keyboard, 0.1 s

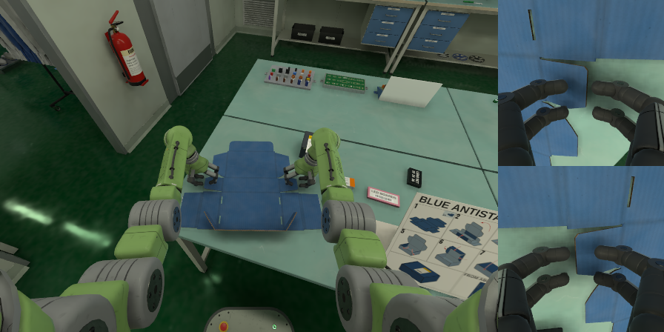R 193 755 503, -24 97 -1, -97 -24 2, 26, tips 19 -19 129, 18 23 131, -18 23 131, -18 -23 130. L -176 754 510, 24 97 -2, -97 24 2, 25, tips 19 19 129, 18 -23 130, -18 -23 130, -18 22 130. Base. Head 0 52. Camera 1601, 0 79 62, 100 0 0

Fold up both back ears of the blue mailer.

R> a6 f2 z3 L> d6 f2 z4
